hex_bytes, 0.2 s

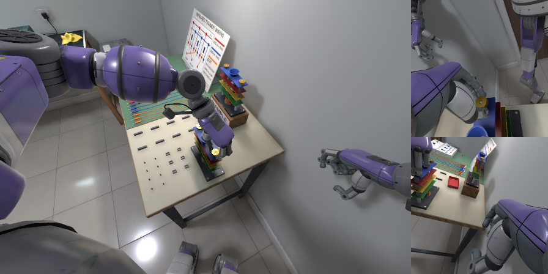R 320 403 153, -17 98 -3, -16 0 99, 30, tips 16 16 107, 16 78 108, 6 44 74, -10 40 66. L 32 437 253, -1 100 0, -78 -1 62, 16, tips 15 -31 124, 24 -63 126, 7 -61 125, -10 -40 59. Base. Camera 605, 0 82 58, 100 0 0

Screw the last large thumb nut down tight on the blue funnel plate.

800800800800800800AF88008008008008008008008008008008008008057F97FE805806D2FFB6800800800800800800800800800800800800800800800
